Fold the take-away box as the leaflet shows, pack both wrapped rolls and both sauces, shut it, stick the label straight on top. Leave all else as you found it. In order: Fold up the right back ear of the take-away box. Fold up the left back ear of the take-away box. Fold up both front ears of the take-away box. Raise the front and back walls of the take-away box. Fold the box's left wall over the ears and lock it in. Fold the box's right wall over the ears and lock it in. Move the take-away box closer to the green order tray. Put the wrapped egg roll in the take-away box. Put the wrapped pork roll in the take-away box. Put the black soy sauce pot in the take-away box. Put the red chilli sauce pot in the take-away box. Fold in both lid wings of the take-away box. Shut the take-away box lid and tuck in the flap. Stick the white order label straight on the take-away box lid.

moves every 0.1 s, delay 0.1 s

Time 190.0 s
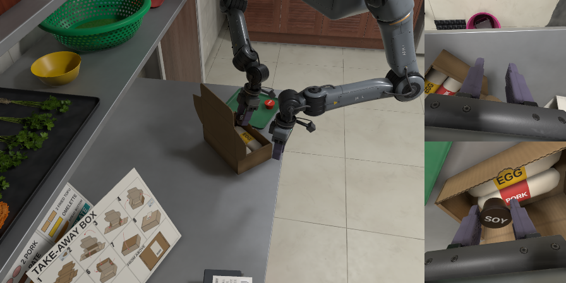C542 R509764567472595488538500408046e506675649 L542753509488599493462489408036e638686518

R477500461500488500500
R483500471499491500500
R489500481499494500500
R495500492500497500500
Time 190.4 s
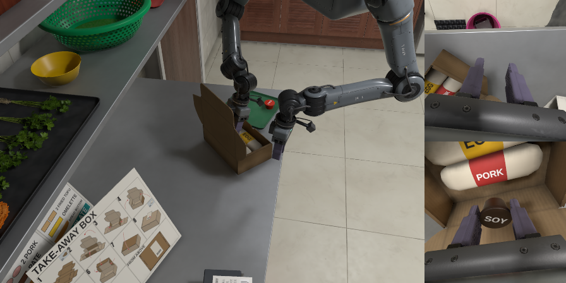C542 R500764553474595483553500415046e503674639 L542753508488599493461489408036e638686518

hold
hold
hold
R499506498
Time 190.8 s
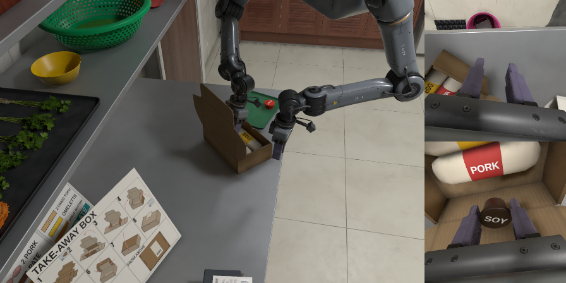C542 R499764551474595483554500416046e503674638 L542753509488599493461489408036e638686518

R498514495
R497522492e501501485 L500500500
R497529491e503502480
R496530493
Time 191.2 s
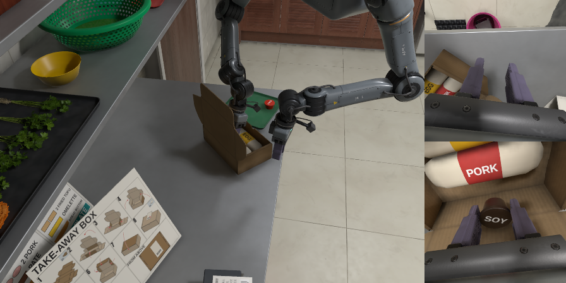C542 R498772549474595483554500416046e503675632 L542753509488599493461489408036e638686518

R498529495
R499525498
R500521499
R499515500
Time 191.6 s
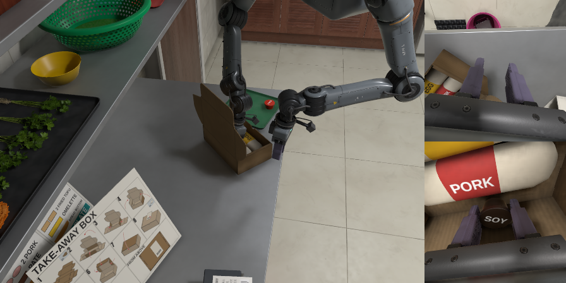C542 R497784547474595483554500416046e507677626 L542753509488599493461489408036e638686518

R499509500500500500514
R500504499
hold
hold
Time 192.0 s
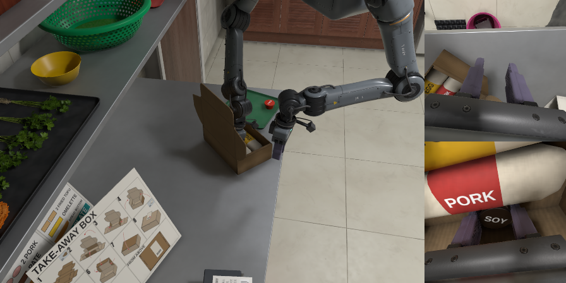C542 R497788547474595483554500416046e508678624 L542753509488599493461489408036e638686518

hold
hold
hold
hold
R500493501
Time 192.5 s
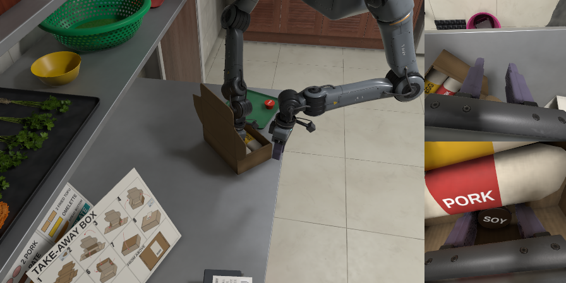C542 R497788547474595483554500416060e508678624 L542753509488599493461489408036e638686518

R501484502
R503472502e488493514
R505464504e487492519
R508462509500501500500e491495524
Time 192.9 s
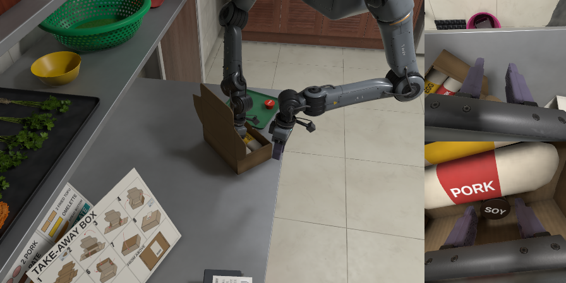C542 R498779548474595483554500416060e504675631 L542753509488599493461489408036e638686518

R512467517500503500508e496498527
R517478526500506500500e501500529
R520489534500508500500
R523496540501510500500
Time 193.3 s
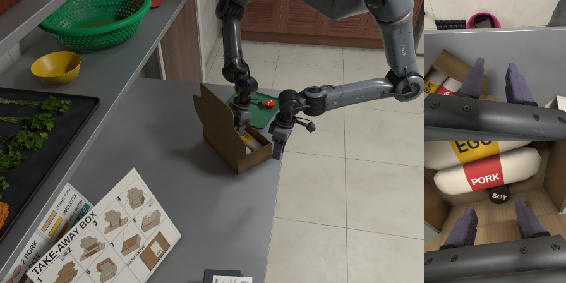C542 R504766556473595484549499413060e504675644 L542753509488599493461489408036e638686518

R524499542501511500500
R524500542500511500500
R523500543500511500500e500492528
R523500543500511500500
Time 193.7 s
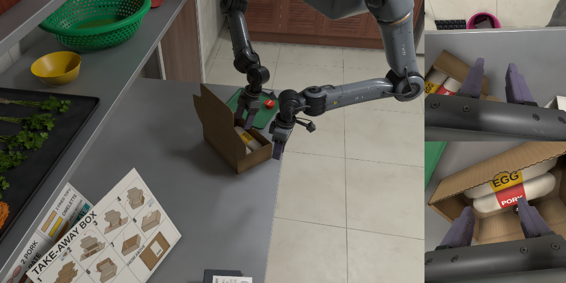C542 R516765575471595490533500406068e507673658 L542753509488599493461489408036e638686518

R522500542500510500500
R523502542500510500500
R523505542500511500500
R523507542500511500500e490490503
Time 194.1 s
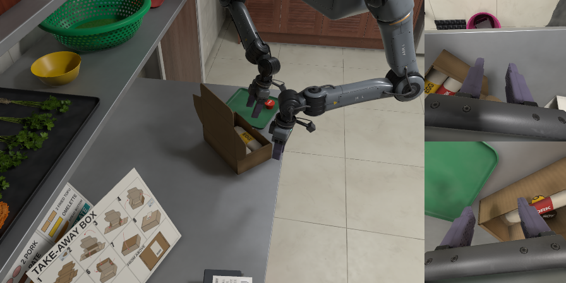C542 R526766593470595494518500402068e505668666 L542753509488599493461489408036e638686518

R523507542500510500500e489491497
R522508542500510500500e491494495
R523508542501511500500e494498493
R523508540501510500500e497502491
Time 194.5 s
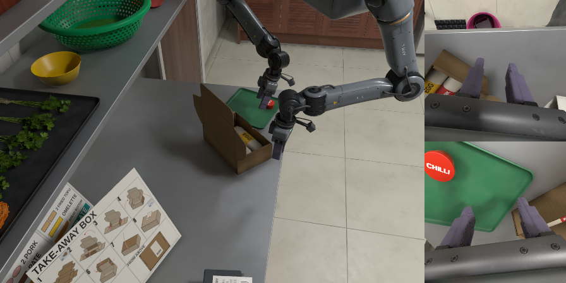C542 R537769612469595499501500400068e501666664 L542753509488599493462489408036e638686518

R521507536500509500500
R516505529500507500500
R510503518500505500500
R504502508
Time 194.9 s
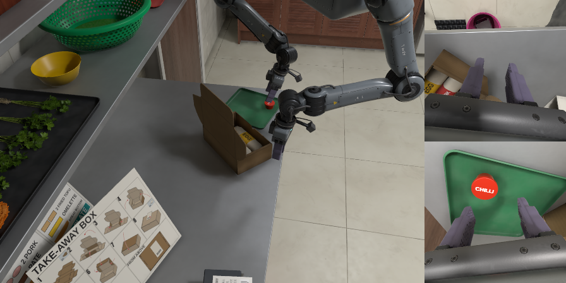C542 R546772625469595503489500401068e501667661 L542753509488599493461489408036e638686518

hold
R501500500
hold
hold
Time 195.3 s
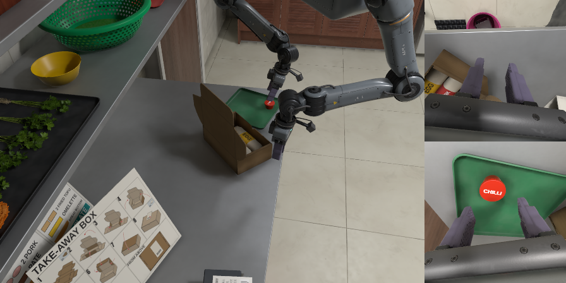C542 R547772627469595504487500401068e501667660 L542753509488599493461489408036e638686518

R499504500
R499510501
R500518501e514507511
R500523501e519510514
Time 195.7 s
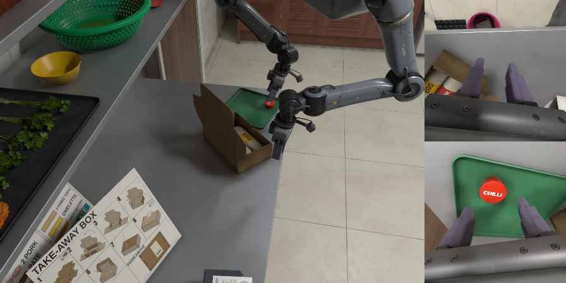C542 R546775627470595504488500401068e504669663 L542753509488599493461489408036e638686518

R500524502e520511512
R500522500e518510509
R500517499e514507506
R500511500e509504503
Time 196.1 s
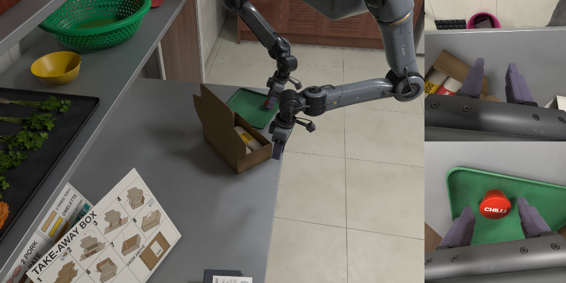C542 R546785627469595504487500401068e512674667 L542753509488599493461489408036e638686518

R500505500
hold
R500500499
R499500500500500500497
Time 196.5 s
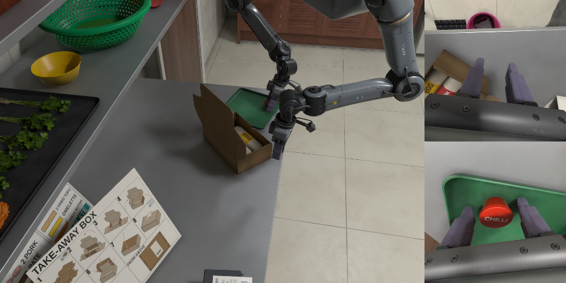C542 R546788627469595504488500401068e514674667 L542753509488599493461489408036e638686518

hold
R500500500
hold
R500500500500500500497
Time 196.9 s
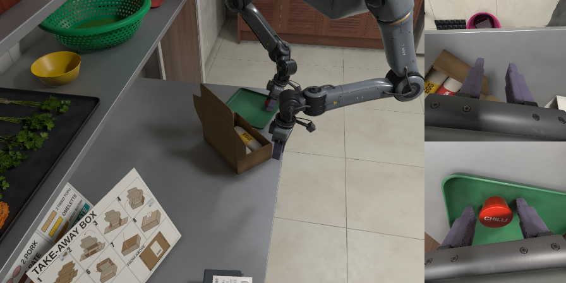C542 R546788627469595504488500401065e514674667 L542753509488599493461489408036e638686518

R500500500
R500500500500500500497
hold
R500500500500500500497
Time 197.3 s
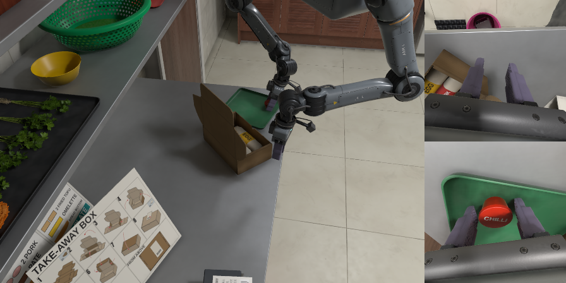C542 R546788627469595504488500401059e514674667 L542753509488599493461489408036e638686518

hold
R500500500500500500497
hold
R500500500500500500497
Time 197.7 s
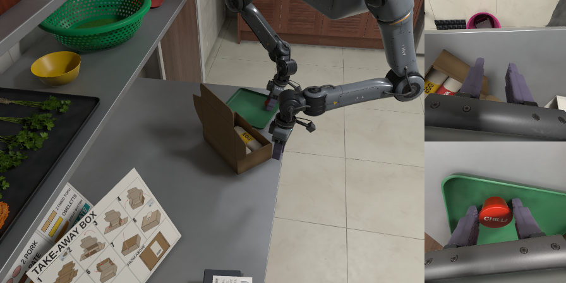C542 R546788627469595504488500401053e514674667 L542753509488599493461489408036e638686518

hold
R500500500500500500497
hold
R500500500500500500497
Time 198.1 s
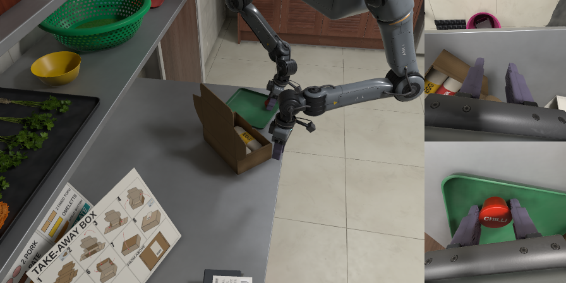C542 R546788627469595504488500401046e514674667 L542753509488599493461489408036e638686518

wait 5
R500495500
R500488500e498496507
R499478499e498493512
R498469498500499500500e496490513
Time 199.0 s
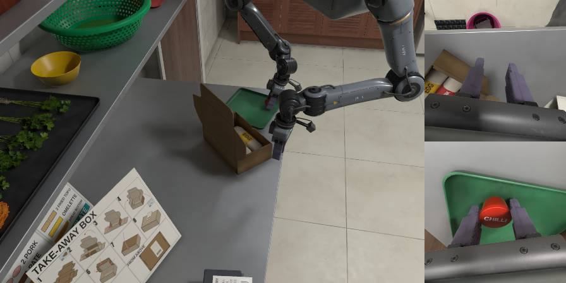C542 R546784627470595504488500401046e513672670 L542753509488599493461489408036e638686518

R492467491500497500500e493489511
R485470483500495500500e490489507
R477476473500492500500
R473482467500490500500
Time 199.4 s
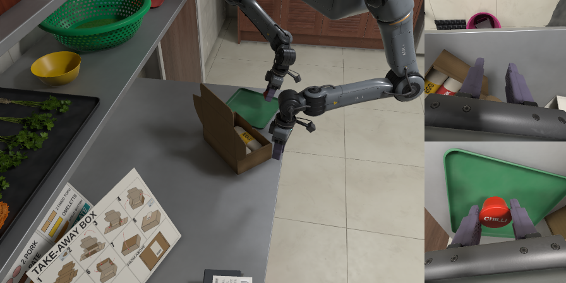C542 R541770622470595502494500400046e509667674 L542753509488599493461489408036e638686518

R471486465500489501500
R470489464500489501500
R469493463500489500500e507501506
R469497463500488500500e508505501
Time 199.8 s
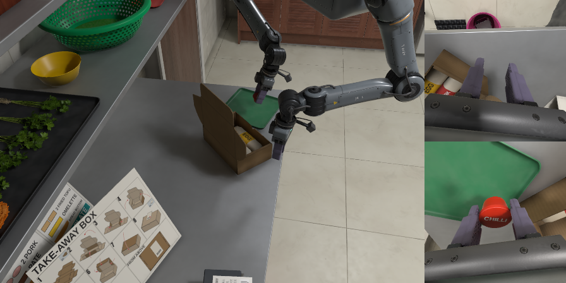C542 R528764606469595497510500401046e510666677 L542753509488599493461489408036e638686518

R468499463499488500500e507509495
R469500462499488499500e505511489
R469500462500488500500
R469500462500488500500
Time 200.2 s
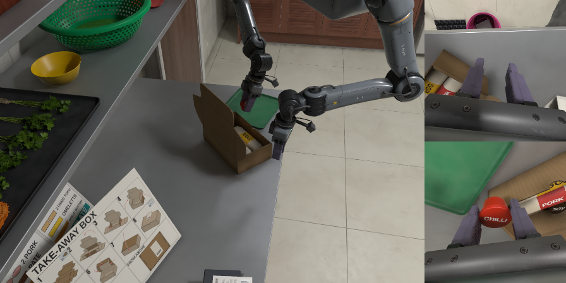C542 R513764590471595491528500404046e512670672 L542753509488599493461489408036e638686518

R470501462500489500500
R469501463500489500500e492508471
R470500464500489500500e489504470
R473499467500489500500e490503472
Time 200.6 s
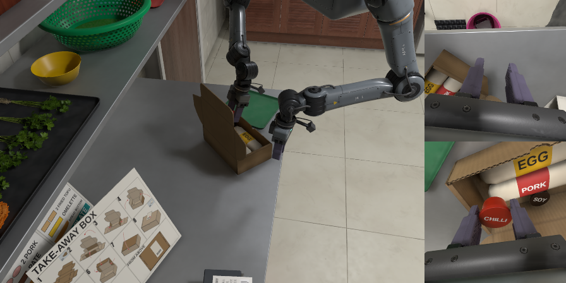C542 R499764574473595486545500411046e509674660 L542753509488599493462489408036e638686517

R481500476500492500500e492501479
R487500485500495500500
R493500492
R498500498
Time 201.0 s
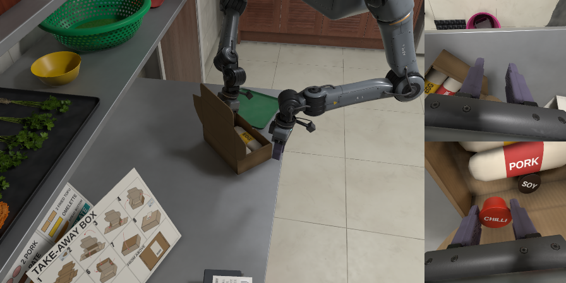C542 R490764565474595483554500416046e506674653 L542753509488599493461489408036e638686518

hold
hold
R498506500
R496514499
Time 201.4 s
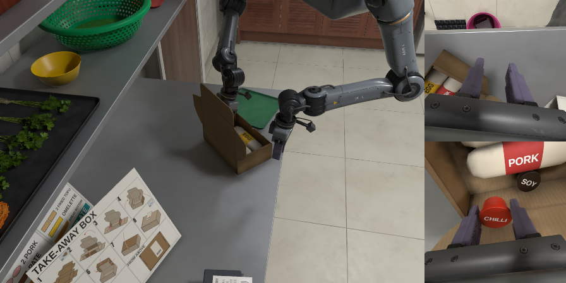C542 R490765565474595483554500416046e506674653 L542753509488599493461489408036e638686518

R493523498
R491529498
R492530498
R495528498
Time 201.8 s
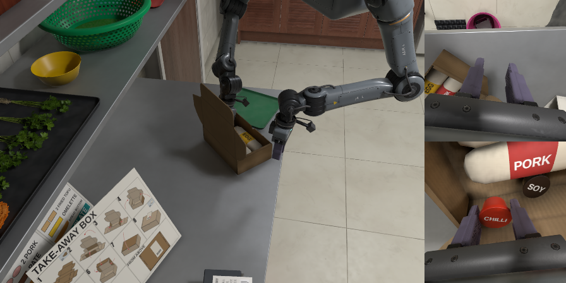C542 R487776564474595483554500416046e507676647 L542753509488599493461489408036e638686518

R497525499
R499521501e502503488
R500515501
R500510500500500500514
